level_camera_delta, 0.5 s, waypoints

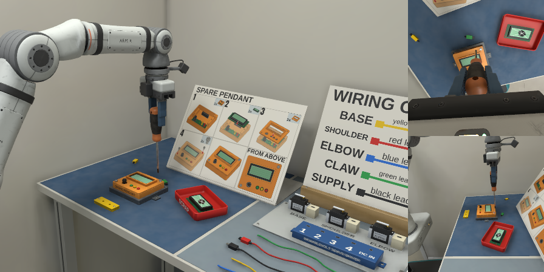R -125 348 1148, 0 100 0, 64 0 -77, 32. Camera 566, 1 32 95, 100 -2 0

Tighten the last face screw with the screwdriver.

R505505489500500500490
